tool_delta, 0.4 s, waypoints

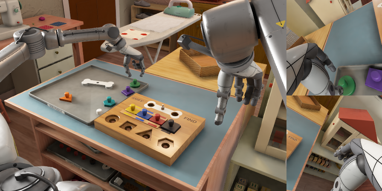R 203 319 501, 0 100 0, 71 0 70, 104, tips 9 -10 133, 25 112 135, 7 113 135, -11 113 131. L -33 542 1142, 5 100 0, -100 5 4, 23, tips 14 -23 134, 16 -78 135, 7 -47 80, -11 -44 71. Camera 611, 0 50 87, 100 -1 0

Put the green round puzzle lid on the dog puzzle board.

R500500500500500500500 L500500521500500500495t501495500i500505500m500499500r500500500
